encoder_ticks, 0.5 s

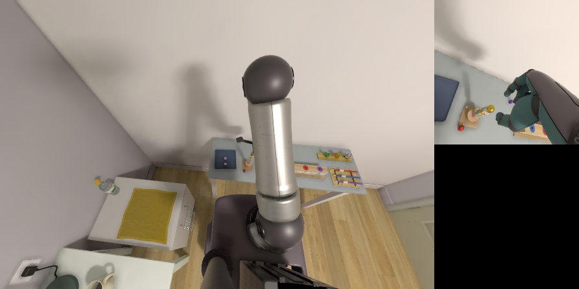R joints -19 45 -20 130 0 -28 23, 461 -12 247, 0 -1 -100, 97 -24 0, 20, tips 14 22 124, 15 72 126, 7 43 73, -10 41 63, -22 40 57. Torso joints 887. Base. Head 5 59. Camera 10 160 998, 52 5 -85, 9 -100 0
1828,2558,1818,3522,2044,1734,2315,20,14,22,124,15,72,126,7,43,73,-10,41,63,-22,40,57,887,0,0,2048,2106,2714

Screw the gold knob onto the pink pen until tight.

1845,2529,1823,3529,2006,1746,2306,20,15,22,124,15,72,125,7,43,74,-10,41,65,-21,40,59,887,0,0,2048,2106,2714
